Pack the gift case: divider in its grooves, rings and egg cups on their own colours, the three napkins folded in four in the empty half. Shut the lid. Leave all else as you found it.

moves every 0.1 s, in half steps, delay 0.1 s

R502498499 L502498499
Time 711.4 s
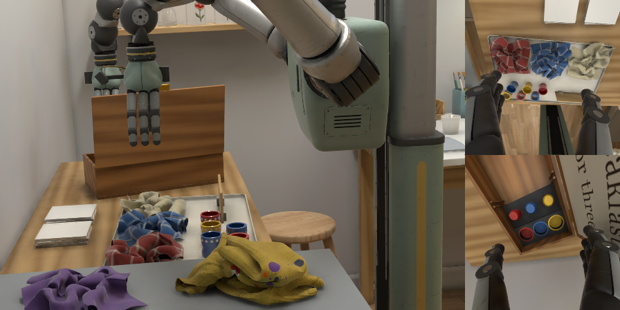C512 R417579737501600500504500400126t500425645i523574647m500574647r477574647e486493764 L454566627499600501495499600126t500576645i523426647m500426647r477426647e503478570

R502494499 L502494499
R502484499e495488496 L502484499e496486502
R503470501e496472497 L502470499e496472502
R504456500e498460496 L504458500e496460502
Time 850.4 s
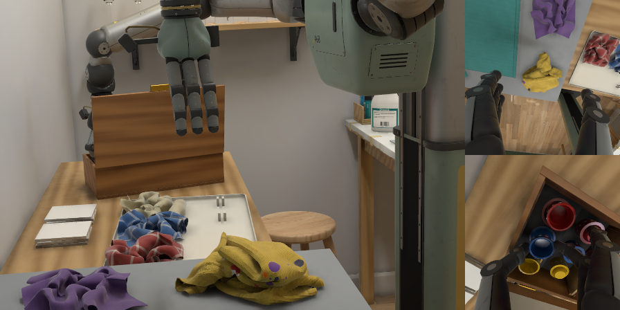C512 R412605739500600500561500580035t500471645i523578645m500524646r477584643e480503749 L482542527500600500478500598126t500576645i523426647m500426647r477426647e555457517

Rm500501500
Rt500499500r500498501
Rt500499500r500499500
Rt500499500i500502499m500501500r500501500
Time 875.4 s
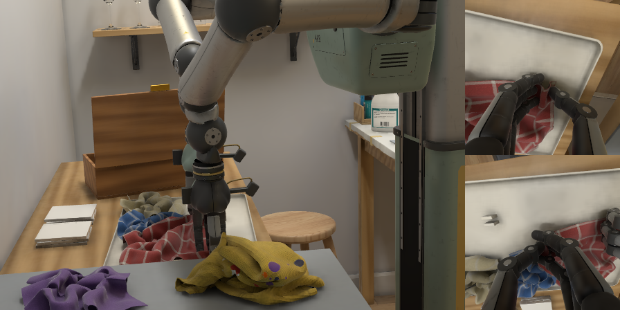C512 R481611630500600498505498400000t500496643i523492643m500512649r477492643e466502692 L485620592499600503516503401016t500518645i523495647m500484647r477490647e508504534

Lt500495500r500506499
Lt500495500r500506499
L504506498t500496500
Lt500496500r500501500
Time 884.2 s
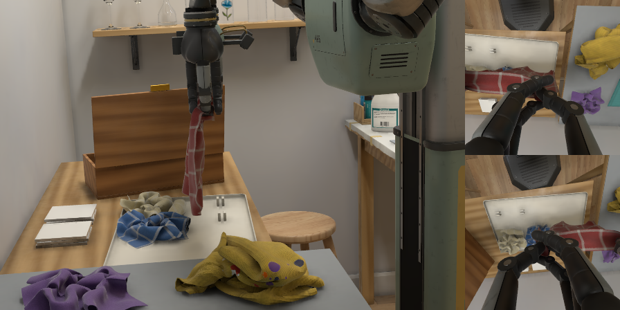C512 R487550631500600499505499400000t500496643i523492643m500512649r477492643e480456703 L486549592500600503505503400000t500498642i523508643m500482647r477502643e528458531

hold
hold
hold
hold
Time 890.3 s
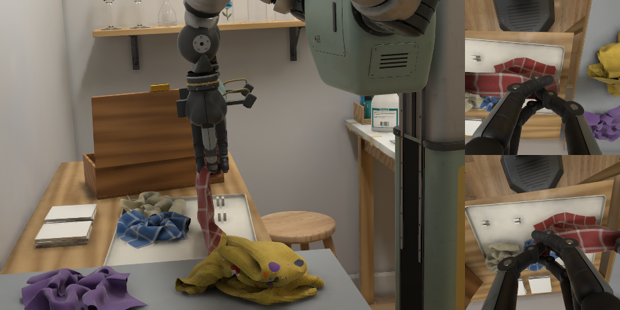C512 R489577632506600498505498400000t500496643i523492643m500512649r477492643e471473698 L488576593506600503505502400000t500498642i523508643m500482647r477502643e516474532

R540448503501500488500 L542448502501500488500
R548452504501500486500 L545452503500500487500
R552458504502500483500 L550458505499500482500
R556466502501500481500 L555464505500500479500
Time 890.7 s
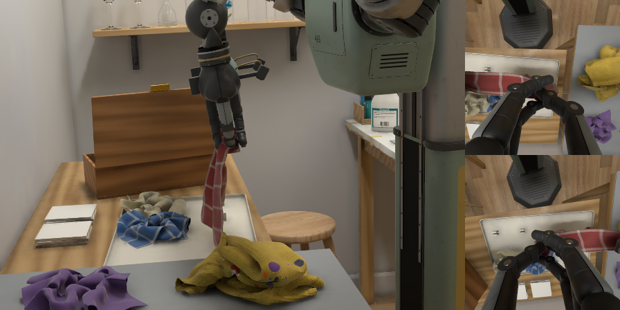C512 R499566632515599499504498400000t500496643i523492643m500512649r477492643e473468702 L498565593515599503505503400000t500498642i523508643m500482647r477502643e522468530

R556474504500500479500e500500509 L556472504500500479500
R556482504501500481500 L555482505501500481500
R556490504501500481500 L556492504501500481500
R558500503501500481500 L558498503501500481500
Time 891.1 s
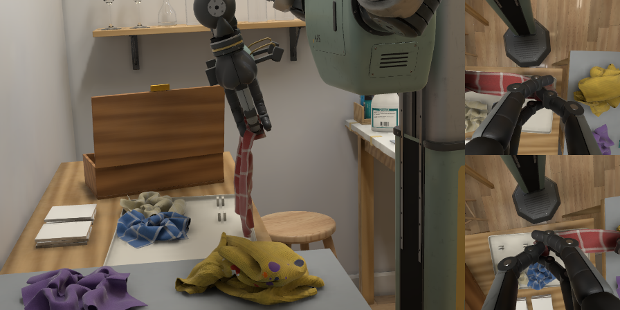C512 R511561633529596500504498400000t500496643i523492643m500512649r477492643e473468703 L510560594529596504505503400000t500498642i523508643m500482647r477502643e524466529

R556504504499500482500 L556502504501500481500e500508496
R556508504499500482500 L555506505501500481500e498508496
R552510504499500482500 L552510504499500482500
R545514503500500484500 L548514504500500484500
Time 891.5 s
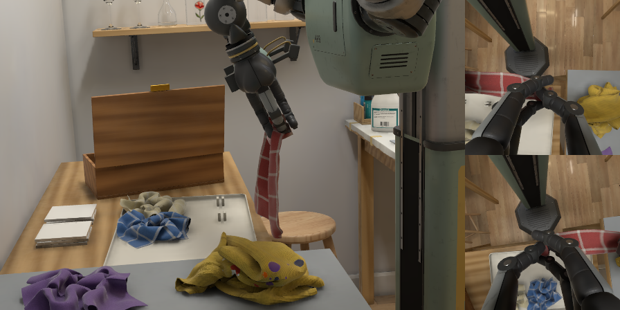C512 R523562633541591500504498400000t500496643i523492643m500512649r477492643e471474703 L522561594541591504505502400000t500498642i523508643m500482647r477502643e524468528

R536522503501500488500 L538522502501500488500
R526530502500500491500 L526528502501500493500
R514536501 L514536501500500496500
R505542502 L508542502
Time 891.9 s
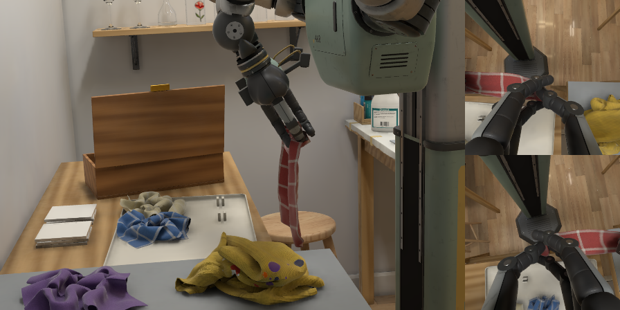C512 R530567634549587500504498400000t500496643i523492643m500512649r477492643e469481702 L529566595548587505506502400000t500498642i523508643m500482647r477502643e522473527

R504544503e495524487 L505544502
R504546503500500500500e495524487 L504544503500500500500
R503544501e494526489 L501542502
R498540501e495526491 L498540501500500500500
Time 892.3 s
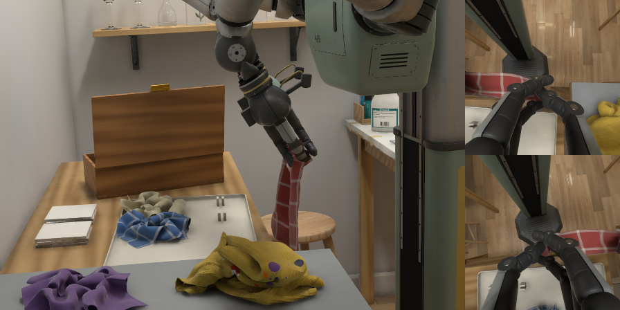C512 R530577634549587501504499400000t500496643i523492643m500512649r477492643e467487699 L529576595549587505506502400000t500498642i523508643m500482647r477502643e518479528

R489532501e499518494 L491532500
R480524501499500503500 L482524501500500504500
R471514502500500504500 L473514501499500507500
R463508499499500507500 L463506499499500507500
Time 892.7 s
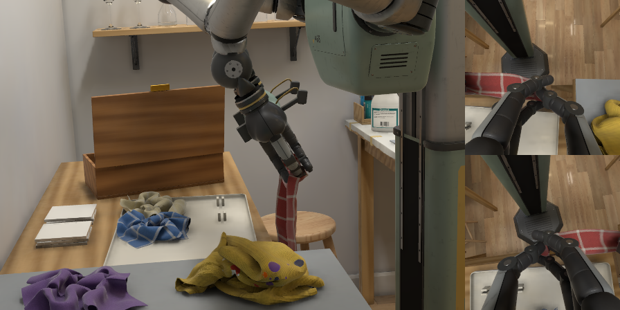C512 R527584634549587500504498400000t500496643i523492643m500512649r477492643e466491698 L526583595548588505506502400000t500498642i523508643m500482647r477502643e515484529

R459504499500500509500 L459504499499500507500e493494508
R456502499500500509500 L456504499500500509500e494488514
R457502500498500510500 L456504499500500509500e493492513
R459504499498500510500 L457502500500500509500
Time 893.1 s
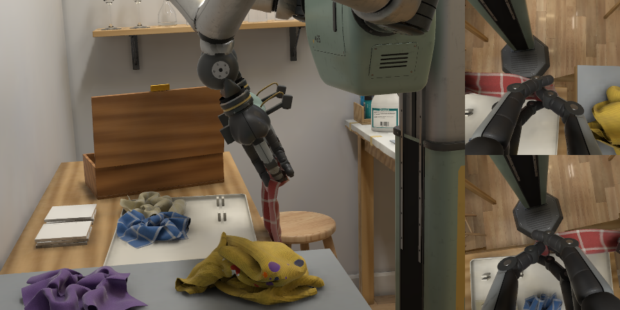C512 R517585633543590500504499400000t500496643i523492643m500512649r477492643e467489698 L517584594543590505505502400000t500498642i523508643m500482647r477502643e513482531

R459504499500500509500 L460504501498500510500
R458504498500500509500 L459504499498500510500
R459504499498500510500 L461504498498500510500
R462506500499500512500 L461506498498500510500
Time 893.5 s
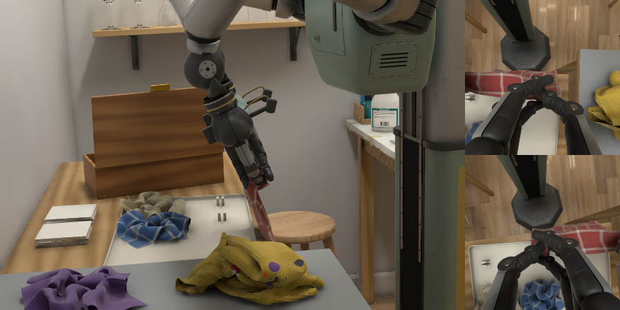C512 R508586633537593500504498400000t500496643i523492643m500512649r477492643e467487699 L507585594537593504505502400000t500498642i523508643m500482647r477502643e512482533

R462506500499500512500 L462508500499500512500
R463508499499500512500e503488494 L463508499500500513500
R463508499499500512500 L463508499500500513500
R464506497500500513500 L465508498499500512500e494496510
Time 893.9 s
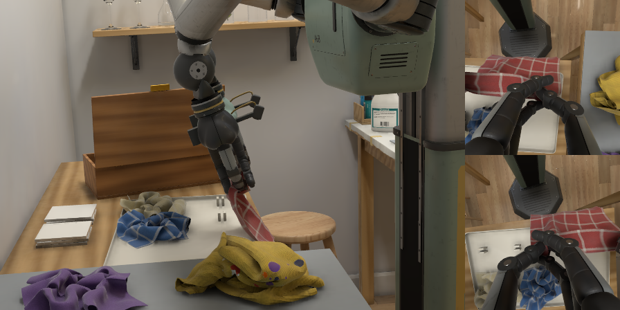C512 R499588632530595500504498400000t500496643i523492643m500512649r477492643e467485699 L498587593529596504505503400000t500498642i523508643m500482647r477502643e511482534

R463508499500500513500 L463508499498500513500
R464508501498500513500 L463508499498500513500
R464508501498500513500 L464508501500500513500
R463508499499500512500 L466508500500500513500
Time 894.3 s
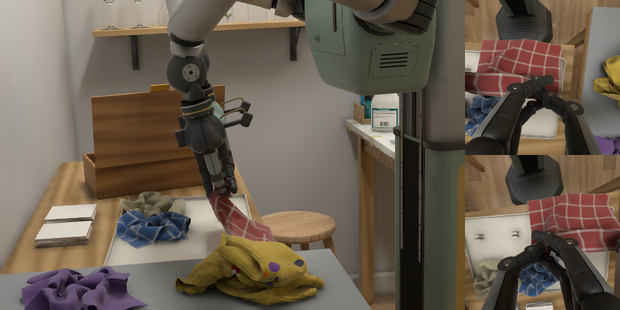C512 R490590632521598499504498400000t500496643i523492643m500512649r477492643e468484698 L489590593521598503505502400000t500498642i523508643m500482647r477502643e510482536

R468508499499500512500 L468508499499500512500
R470508498500500513500 L468510499499500512500
R470510500499500512500 L470510500499500512500
R470510500499500512500 L472510499499500512500
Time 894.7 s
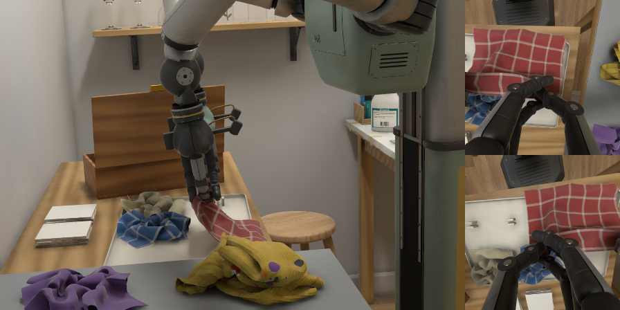C512 R483593631512599499505498400000t500496643i523492643m500512649r477492643e468484697 L482592593512599503505503400000t500498642i523508643m500482647r477502643e509483537

R470508500499500512500 L470510500499500512500
R472508499499500512500 L470508500499500512500
R475508500498500510500e501500493 L475508500499500512500
R479506500500500509500e501496493 L479506500500500509500
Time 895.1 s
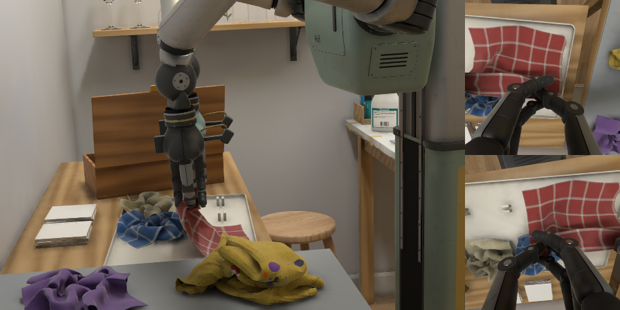C512 R476595631504600498505498400000t500496643i523492643m500512649r477492643e468484696 L475594592504600503505503400000t500498642i523508643m500482647r477502643e508484537

R485504501499500507500e502498495 L487504500499500507500
R491502500 L491502500e497498506
R496500500499500503500
hold
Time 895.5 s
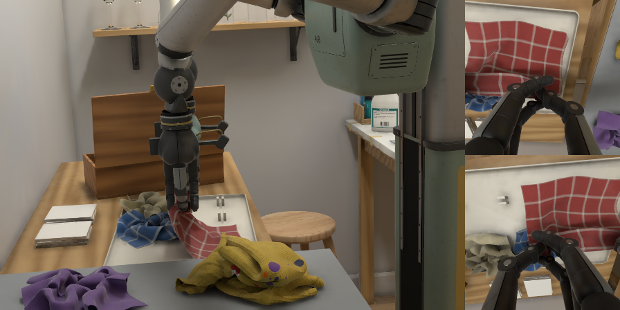C512 R473596631500600498505498400000t500496643i523492643m500512649r477492643e468483695 L472595592500600502505502400000t500498642i523508643m500482647r477502643e508485538

hold
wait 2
R505500502 L503500501
R507504501 L507504501
R509508500 L511508499
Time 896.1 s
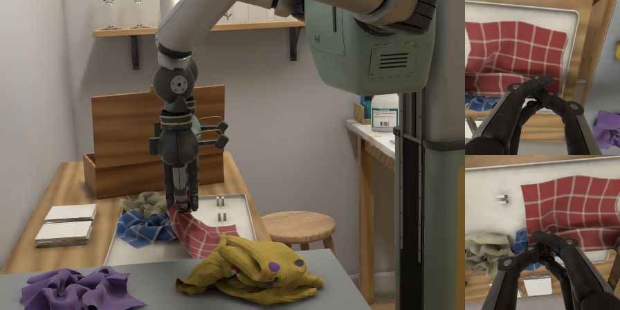C512 R473596631500600498505498400000t500496643i523492643m500512649r477492643e468483694 L472595592500600502505502400000t500498642i523508643m500482647r477502643e508485538

R512512498 L512512498
R517518498 L517516498
R521520498 L520520499
R522520499 L521520498
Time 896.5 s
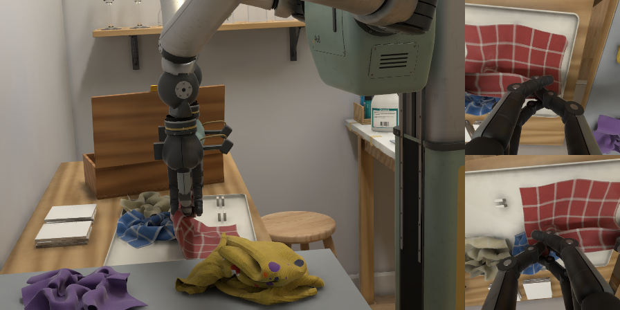C512 R475599630500600498505498400000t500496643i523492643m500512649r477492643e468486693 L474598591500600502505502400000t500498642i523508643m500482647r477502643e508486537

R522518499 L522518499
R523518501 L523516501
R526516502 L526516502
R526516502 L528516501
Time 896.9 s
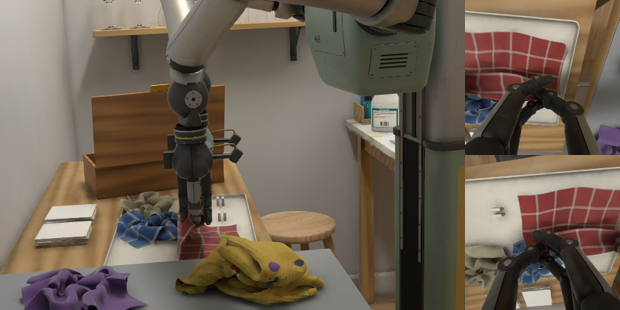C512 R480604630500600498505498400000t500496643i523492643m500512649r477492643e467489691 L478603591500600502505502400000t500498642i523508643m500482647r477502643e508489535

R526516502 L526516502
R524518503 L524516503
R524516503 L524516503
R524514503 L524514503
